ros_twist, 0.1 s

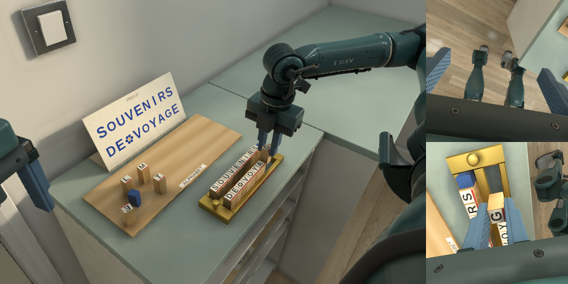R 304 -382 78, -1 1 -100, -97 25 1, 19. L 471 94 284, 0 0 -100, 0 -100 0, 110. Base. Camera 226 162 558, 27 -70 -66, -92 -39 3

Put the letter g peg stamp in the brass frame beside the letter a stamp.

right_twist: {linear: {x: 0.001, y: 0.005, z: -0.081}, angular: {x: 0.00, y: 0.00, z: 0.00}}
right_gripper: {position: 0.015}
left_twist: {linear: {x: 0.000, y: 0.000, z: 0.000}, angular: {x: 0.00, y: 0.00, z: 0.00}}
left_gripper: {position: 0.110}
cmd_vel: {linear: {x: 0.000, y: 0.000}, angular: {z: 0.00}}
